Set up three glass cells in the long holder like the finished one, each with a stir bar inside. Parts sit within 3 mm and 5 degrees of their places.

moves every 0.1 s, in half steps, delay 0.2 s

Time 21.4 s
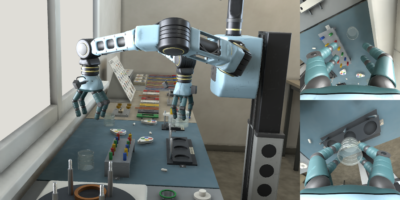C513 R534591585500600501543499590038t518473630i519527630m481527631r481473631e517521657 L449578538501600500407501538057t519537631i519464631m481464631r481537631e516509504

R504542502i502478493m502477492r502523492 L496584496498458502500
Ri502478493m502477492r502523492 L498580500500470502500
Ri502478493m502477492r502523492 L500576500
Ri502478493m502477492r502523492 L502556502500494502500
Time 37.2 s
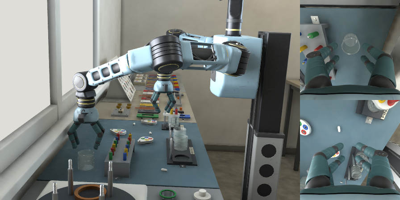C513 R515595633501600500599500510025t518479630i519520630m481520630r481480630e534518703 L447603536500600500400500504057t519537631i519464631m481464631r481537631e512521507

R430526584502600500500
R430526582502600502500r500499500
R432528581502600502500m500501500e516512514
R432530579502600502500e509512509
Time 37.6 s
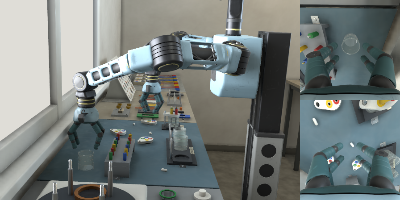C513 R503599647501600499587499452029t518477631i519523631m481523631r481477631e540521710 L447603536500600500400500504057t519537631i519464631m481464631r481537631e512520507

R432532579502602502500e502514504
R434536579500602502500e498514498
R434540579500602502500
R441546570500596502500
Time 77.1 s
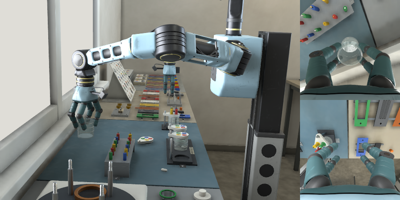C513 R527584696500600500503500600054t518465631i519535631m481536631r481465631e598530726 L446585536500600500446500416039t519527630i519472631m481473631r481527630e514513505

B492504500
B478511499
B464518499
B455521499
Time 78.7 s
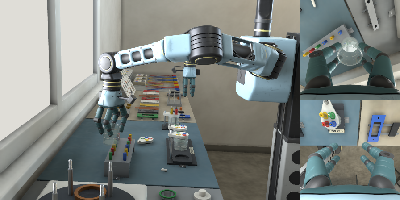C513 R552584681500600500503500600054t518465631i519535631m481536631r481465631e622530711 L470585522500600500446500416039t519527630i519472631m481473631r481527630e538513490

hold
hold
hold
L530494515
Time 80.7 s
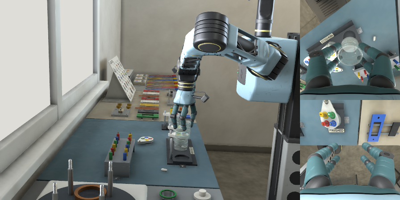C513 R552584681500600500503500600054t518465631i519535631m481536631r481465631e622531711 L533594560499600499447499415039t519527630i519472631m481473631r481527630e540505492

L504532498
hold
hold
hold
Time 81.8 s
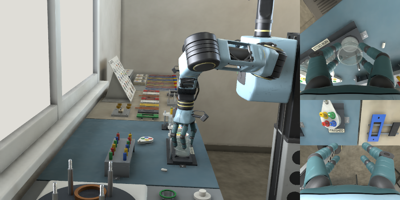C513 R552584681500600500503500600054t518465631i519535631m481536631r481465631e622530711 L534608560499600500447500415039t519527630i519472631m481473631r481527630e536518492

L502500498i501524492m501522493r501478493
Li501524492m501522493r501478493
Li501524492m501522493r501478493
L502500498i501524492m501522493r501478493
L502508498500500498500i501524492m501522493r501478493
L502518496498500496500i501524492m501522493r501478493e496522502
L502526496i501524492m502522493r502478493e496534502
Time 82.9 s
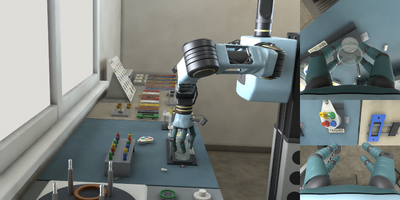C513 R552584681500600500503500600054t518465631i519535631m481536631r481465631e622530711 L534612559501600499447500415039t519527630i519472631m481473631r481527630e535522492

Li502523492m502522493r502478493
Li502523492m502522493r502478493
Lt500489497i501518495m501517495r501483495
Lt500496499i500506499m500506499r500494499
Lt500501500i500499500m500499500r500501500
Lt500503500i500497500m500497500r500503500
Lt500505500i500495500m500495500r500505500
Lt500508500i500493500m500492500r500508500
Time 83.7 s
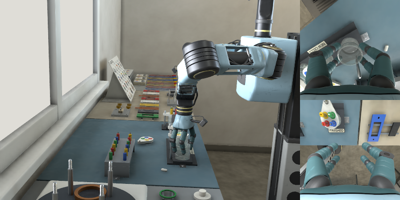C513 R552584681500600500503500600054t518465631i519535631m481536631r481465631e622531711 L534613559501600499447500415042t519529630i519471631m481472631r481528631e535523492

Li500493500r500508500
Lt500503500i500496500r500505500
L502494500i500499500m500498500r500501500
L502470500
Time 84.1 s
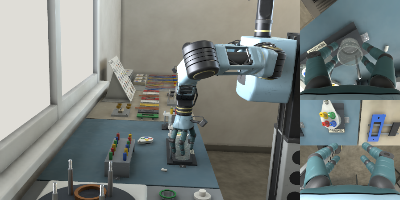C513 R552584681500600500503500600054t518465631i519535631m481536631r481465631e622531711 L534614559501600499447500415056t519536630i519464631m481465631r481536631e535523492

L502440500t500500501
L502412498
L500400496500506500500t500494500i500506500m500506500r500494500
L488416483500530500500t500488500i500512500m500512500r500488500
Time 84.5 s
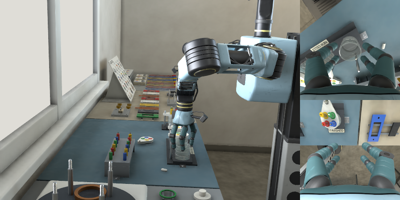C513 R552584681500600500503500600054t518465631i519535631m481536631r481465631e622531711 L534608560501600499447500415056t519536631i519464631m481464631r481536631e536521491

L476446466500560500500t500488500i500512500e529474467
L465490451500584500500t500496499i500506499m500506499r500494499
L458524442500596500500t500497500i500503500m500503500r500497500
L455546438500600500500t500495499i500507499m500507499r500493499
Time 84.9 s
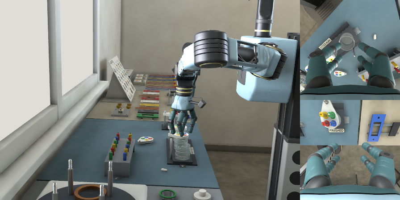C513 R552584681500600500503500600054t518465631i519535631m481536631r481465631e622531711 L531595556501600499430500429036t519525631i519474631m481473631r481526631e540515486

L456556440500602500500t500488497i500516496m500515496r500485496
L460562444500602500500t500498500i500504500m500503500r500496500
L463566450500600502500t500503501i500497501m500497501r500503501
L469568457502596502500
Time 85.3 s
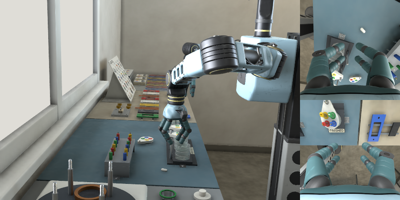C513 R552584681500600500503500600054t518465631i519535631m481536631r481465631e622530711 L523602546501600499402500480019t519518629i519483629m481482629r481518629e545518480

L479564468502586502500
L488544481500560502500m500498501
L497522490
hold
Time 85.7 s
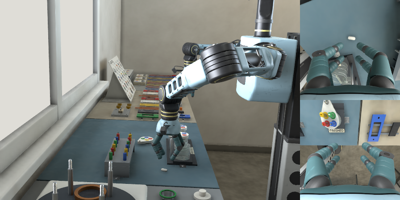C513 R552584681500600500503500600054t518465631i519535631m481536631r481465631e622530711 L518614539500600500406500535029t519523631i519478631m481477631r481523631e546523478

L502500500
hold
hold
hold
hold
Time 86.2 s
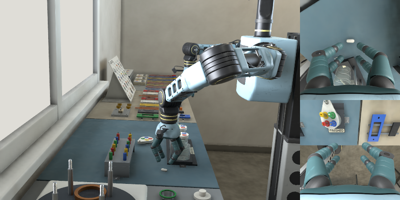C513 R552584681500600500503500600054t518465631i519535631m481536631r481465631e622530711 L518616539500600500409500542030t519523631i519477631m481476631r481523631e546524478

hold
hold
L502498500
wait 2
L502522500
L502542502500502500500
L502552502e489530513
L502542500t500495500i500504500m500505500r500495500e495532507
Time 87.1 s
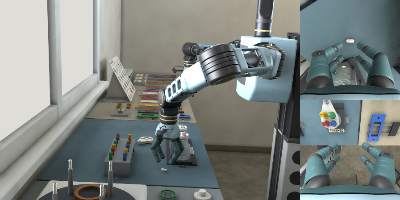C513 R552584681500600500503500600054t518465631i519535631m481536631r481465631e622530711 L518617539500600500409500542030t519523631i519477631m481476631r481523631e546524478

L502526498r500491500e498520502
Li500504500m500505500r500496500e500508500
Lt500495500i500504500m500505500r500496500
Li500504500r500497500
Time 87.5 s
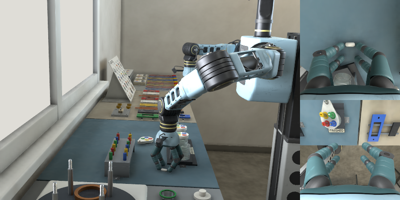C513 R552584681500600500503500600054t518465631i519535631m481536631r481465631e622530711 L518623539500600500410500543024t519520631i519480631m481478631r481518631e545529480

Lt500496500i500504500m500505500
Lt500501500i500499500
Lm500505500
Lt500499500i500501500m500502500r500501500
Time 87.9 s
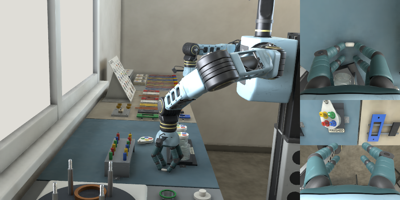C513 R552584681500600500503500600054t518465631i519535631m481536631r481465631e622530711 L518623539500600500410500543019t519517631i519482631m481481631r481515631e544529480

Lt500497499i500505499m500503499r500497499
L502504500
L502476500
L505440506
L516396518
L534370539
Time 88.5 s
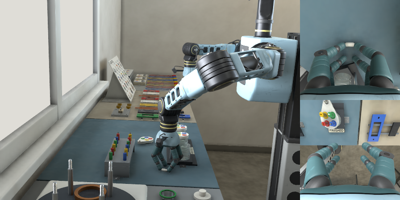C513 R552584681500600500503500600054t518465631i519535631m481536631r481465631e622531711 L518623539500600499410500543019t519517631i519482631m481484630r481512630e545529480

L553370565
L567392588500500498500e470454537
L579444602e446468566
L579494602e436490585
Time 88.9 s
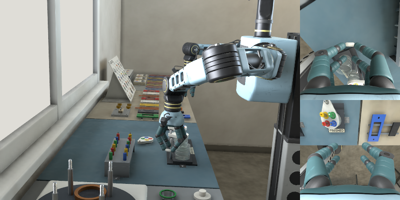C513 R552584681500600500503500600054t518465631i519535631m481536631r481465631e622531711 L521606543499600500409499542018t519517631i519482631m481484630r481512630e547522477

L560542576e446516576
L537566542e463530554
L518556514502498500500e482522524
hold
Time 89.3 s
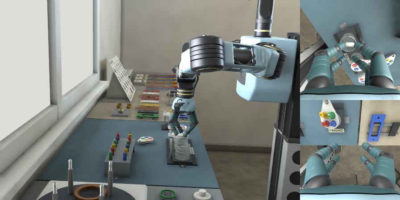C513 R552584681500600500503500600054t518465631i519535631m481536631r481465631e622530711 L534599562500600499409500542018t519517631i519482631m481484630r481512630e537519490

hold
L504500500
hold
hold
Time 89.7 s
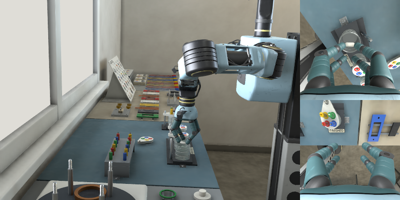C513 R552584681500600500503500600054t518465631i519535631m481536631r481465631e622530711 L536606564500600500409500542018t519517631i519482631m481484630r481512630e535522493

hold
hold
Lt500499500i500502499
Lt500501500i500501500
Lt500502500i500498500m500498500r500502500
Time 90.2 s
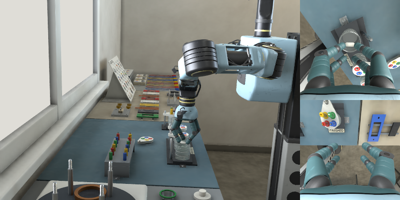C513 R552584681500600500503500600054t518465631i519535631m481536631r481465631e622530711 L536606564500600500409500542018t519517631i519482631m481484630r481512630e535522493

Lt500504500i500496500m500496500r500504500
hold
Lr500506500
Lm500497501r500506501
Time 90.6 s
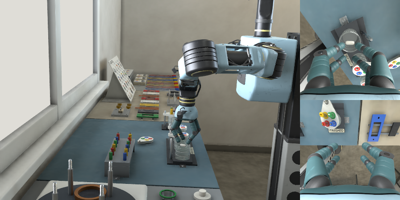C513 R552584681500600500503500600054t518465631i519535631m481536631r481465631e622530711 L536606564500600500409500542024t519520631i519480631m481482630r481514630e535522493

Lt500501500r500506501
L496484498500506500500
L488454499500514500500
L458432502500526500500t500499500i500502500m500502500r500498500
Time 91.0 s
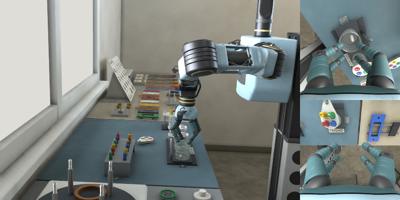C513 R552584681500600500503500600054t518465631i519535631m481536631r481465631e622530711 L536606564500600500409500542027t519521631i519478631m481479631r481520630e535522493

L414428505500538500500t500497499i500504499m500504499r500496499
L372444509500548500500t500499500i500502500m500502500r500499500
L348468512500552500500t500498499i500504499m500504499r500497499
L338492513500554500500t500501500i500501500m500501500r500500501
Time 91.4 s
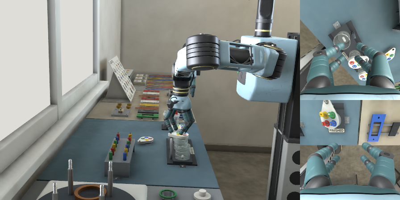C513 R552584681500600500503500600054t518465631i519535631m481536631r481465631e622530711 L526595565500600500417500556024t519520630i519480631m481481631r481519630e536518492

L336510511500554500500t500499500i500503499m500503499r500497500
L356528509500550502500e471522567
L392544505500542504500t500498500e478528557
L432544503500528504500t500501500i500500501m500500501r500499500
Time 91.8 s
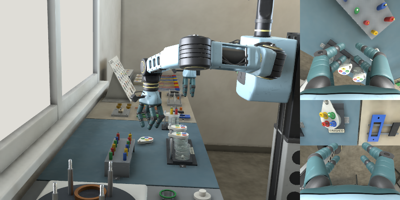C513 R551584681500600500503500600054t518465631i519535631m481536631r481465631e622530711 L499594567502600500440501580022t519520630i519482630m481483630r481518631e532519499

L468530499500516504500t500499500i500502500m500502500r500497499
Lt500500501i500500501m500499500r500499500
Lt500498500i500502500m500501500r500498500
Lt500499501i500498501m500497501r500503501
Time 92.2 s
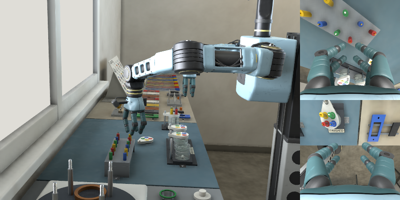C513 R552584681500600500503500600054t518465631i519535631m481536631r481465631e622530711 L487600568501600500453501588020t519519630i519484630m481484630r481515630e529523508

hold
Lm500498501
hold
hold
L502518500
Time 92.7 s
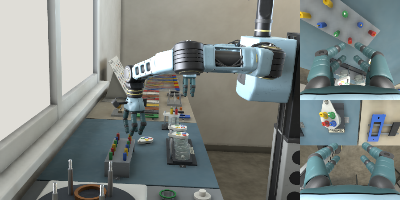C513 R552584681500600500503500600054t518465631i519535631m481536631r481465631e622530711 L487600568500600500454500589020t519518631i519482631m481482631r481518631e529524507

L502534500
L502542500
L502534498t500494500i500505500m500505500r500495500
L502520498
Lt500494500i500505500m500505500
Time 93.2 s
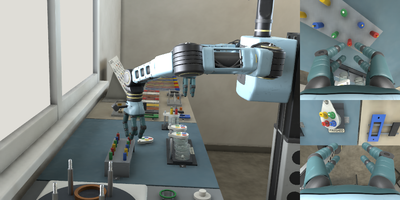C513 R552584681500600500503500600054t518465631i519535631m481536631r481465631e622530711 L487605568500600500454501589020t519518631i519482631m481482631r481518631e529526508

Lt500496500i500505500m500505500r500495500
Lt500496498i500505498m500504498r500496498
Lt500494497i500509496m500508497r500493497
L502494498m500506497
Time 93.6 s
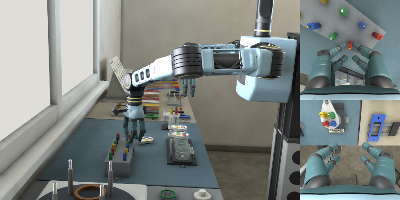C513 R552584681500600500503500600054t518465631i519535631m481536631r481465631e622530711 L487607568500600500454500589010t519512632i519486632m481487631r481513631e529527509

L502470498t500494498i500510496m500506498r500495498
L502442498i500509497
L502414500
L510400501
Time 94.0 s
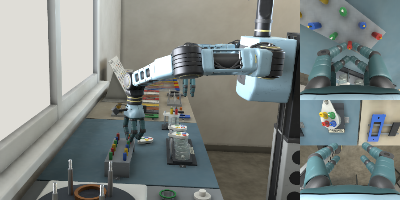C513 R552584681500600500503500600054t518465631i519535631m481536631r481465631e622530711 L487606568500600500454500589008t519511631i519488631m481493629r481507629e529526509

L543398510
L583406522
L622430532e514454478
L643456538e511464487
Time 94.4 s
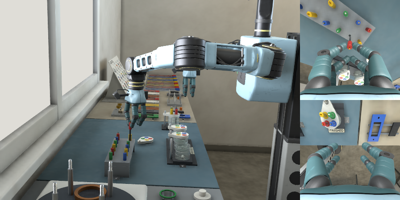C513 R552584681500600500503500600054t518465631i519535631m481536631r481465631e622530711 L489590569499600500454500589008t519511631i519487631m481494629r481507629e530519506

L653482541e506474497
L657496542e499482512
L657510542e493490527
L651520541e488496539
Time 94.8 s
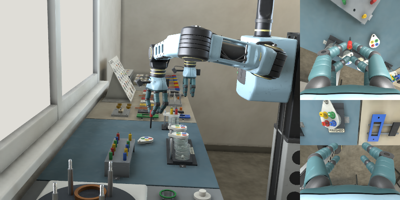C513 R552584681500600500503500600054t518465631i519535631m481536631r481465631e622530711 L511581575499600500454500589008t519511631i519487631m481494629r481507629e532512503

L624534531e486504542
L589544523e486514538
L551536511e490514523
L524520504502500498500e495510511
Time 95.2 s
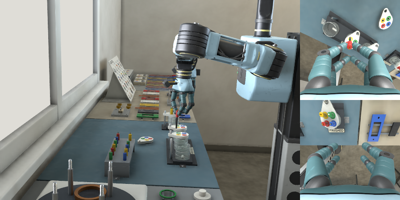C513 R552584681500600500503500600054t518465631i519535631m481536631r481465631e622530711 L536584582499600499454500589008t519511631i519487631m481494629r481507629e531511508

Le500500502
hold
hold
hold
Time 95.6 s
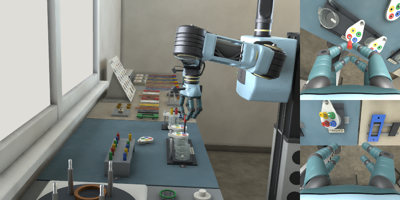C513 R552584681500600500503500600054t518465631i519535631m481536631r481465631e622530711 L542588584500600500454500589008t519511631i519487631m481494629r481507629e529512511

hold
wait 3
L500502496498500498500
L499506494
L499514494498500498500
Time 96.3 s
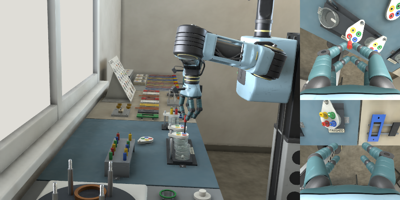C513 R552584681500600500503500600054t518465631i519535631m481536631r481465631e622531711 L542588584500600500454500589008t519511631i519487631m481494629r481507629e530512511

L502520496
L502532498
L502544498
L502552500
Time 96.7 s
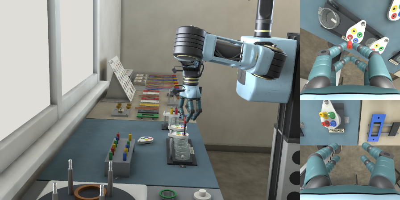C513 R552584681500600500503500600054t518465631i519535631m481536631r481465631e622531711 L542590583501600499454502589008t519511631i519487631m481494629r481507629e529513512

L502552500
L502540500500500500500
L502526498t500496498i500507497m500502499
Lt500499500i500503499m500501500r500499500
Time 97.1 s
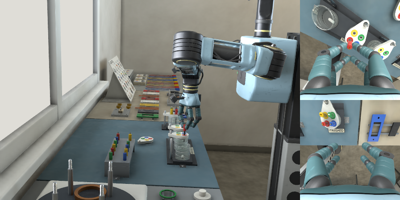C513 R552584681500600500503500600054t518465631i519535631m481536631r481465631e622531711 L542599584501600498454502589008t519511631i519487631m481494629r481507629e528517514

Lt500501500i500499500m500499500r500501500
Lt500503500i500497500m500497500r500503500
Lt500504500i500495500m500495500r500504500
hold
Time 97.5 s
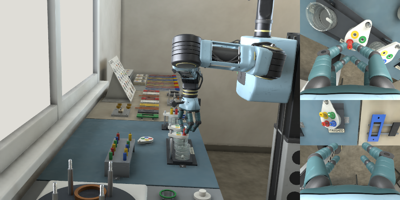C513 R552584681500600500503500600054t518465631i519535631m481536631r481465631e622531711 L542602584501600498454502589009t519512631i519487631m481493629r481508629e528519514

Lt500503500i500498500m500495501r500504501
Lm500495502r500504502
Lm500495502r500505502
Lm500496501
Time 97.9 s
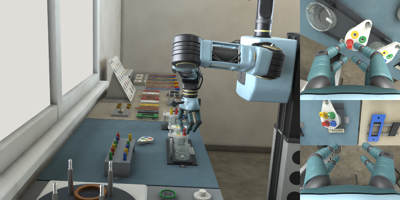C513 R552584681500600500503500600054t518465631i519535631m481536631r481465631e622531711 L542602584501600498454502589017t519516631i519483631m481489629r481511629e528519514

hold
hold
L502470498r500501500
L493440495500496500500t500501500i500499500m500498500r500502500
L456428480500482500500
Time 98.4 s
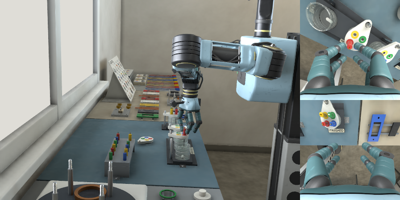C513 R552584681500600500503500600054t518465631i519535631m481536631r481465631e622531711 L542602584501600498454502589018t519517631i519483631m481484631r481516631e528519514

L412438461500468500500
L372464445502458502500
L353484435502454502500e518498444
L346502433500454502500
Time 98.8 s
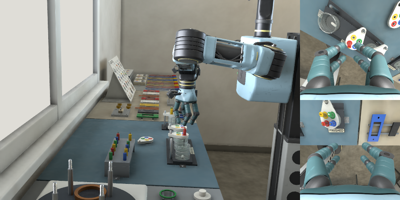C513 R552584681500600500503500600054t518465631i519535631m481536631r481465631e622531711 L538593582501600498449502586020t519518631i519482631m481482631r481517631e530515509

L344512434500452502500
L346524433500452502500
L353534435500454504500
L380548446498460504500
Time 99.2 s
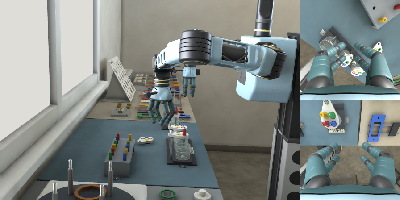C513 R552584681500600500503500600054t518465631i519535631m481536631r481465631e622530711 L509591570502600500425501566020t519518631i519482631m481482631r481518631e532516500

L411554459498468504500
L451542477498480504500
hold
hold
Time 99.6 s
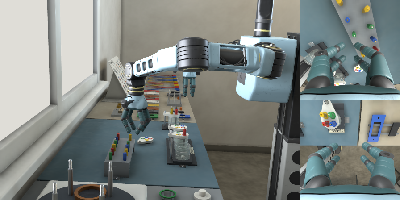C513 R552584681500600500503500600054t518465631i519535631m481536631r481465631e622530711 L487598561502600500411501546020t519518631i519482631m481482631r481518631e531521502

hold
hold
hold
hold
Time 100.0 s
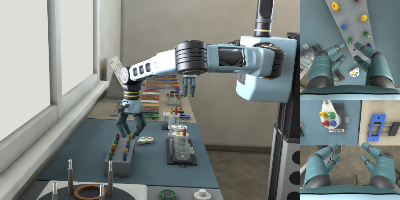C513 R552584681500600500503500600054t518465631i519535631m481536631r481465631e622530711 L484600560500600500409500542020t519518631i519482631m481482631r481518631e531523503

L502516500
L502534500
L502540500
L502534498t500495500i500506500m500504500r500495500
L502520498
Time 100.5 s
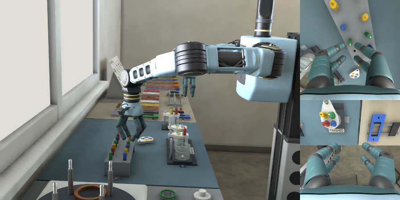C513 R552584681500600500503500600054t518465631i519535631m481536631r481465631e622530711 L484604560500600500409500542020t519518631i519482631m481482631r481518631e530524503

Lt500495500m500504500
Lt500496500i500505500m500504500r500495500
Lm500504500
Li500503499m500501500r500499500
